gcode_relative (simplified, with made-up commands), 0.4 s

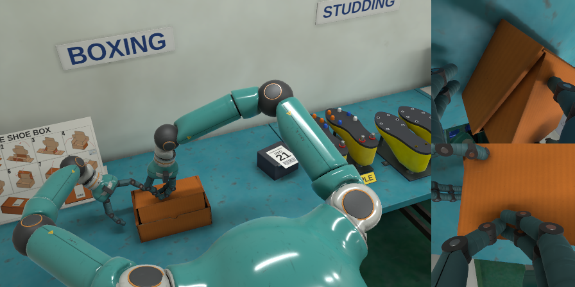R 508 100 158, 20 19 -96, -10 -97 -21, 0, tips 0 -5 144, 12 5 146, -12 3 146. L 588 184 74, -14 -57 -81, 37 -79 49, 111, tips 0 65 145, 12 -64 147, -12 -63 147. Base. Camera -338 235 949, 75 -30 -59, -41 -91 -6

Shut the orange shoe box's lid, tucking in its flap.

T1 G91 G1 X-8.7 Y1.3 Z-37.2
T2 G91 G1 X0.0 Y0.0 Z0.0 A0.0 B0.0 C0.0 S92.8
